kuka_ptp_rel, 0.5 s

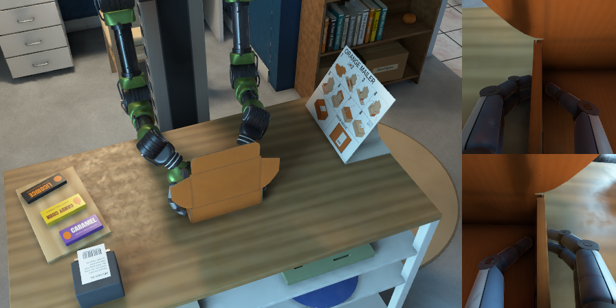R joints 2 14 94 40 -74 66, 702 -176 22, 71 -5 -70, 6 -99 13, 21, tips 0 -20 145, 12 19 146, -12 18 146. L joints -13 16 92 31 -65 79, 699 54 22, 71 5 -70, -4 -99 -12, 19, tips 0 19 144, 12 -18 146, -12 -17 145. Torso joints 527. Base. Camera 1705 -360 1241, -68 22 -70, 33 94 -2

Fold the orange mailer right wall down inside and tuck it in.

R: PTP_REL {A1 -0.03, A2 1.01, A3 4.47, A4 -0.96, A5 -4.13, A6 3.55}
R: GRIP(27.0)
R: SET_thumb({thumb_x 0.0, thumb_y -2.4, thumb_z 0.3})
R: SET_index({index_x 0.0, index_y 2.9, index_z -0.1})
R: SET_middle({middle_x 0.0, middle_y 3.7, middle_z 0.1})
L: PTP_REL {A1 -0.03, A2 0.91, A3 4.55, A4 -1.26, A5 -4.62, A6 2.95}
L: GRIP(27.0)
L: SET_thumb({thumb_x 0.0, thumb_y 2.7, thumb_z 0.5})
L: SET_index({index_x 0.0, index_y -2.5, index_z 0.1})
L: SET_middle({middle_x 0.0, middle_y -3.1, middle_z 0.5})
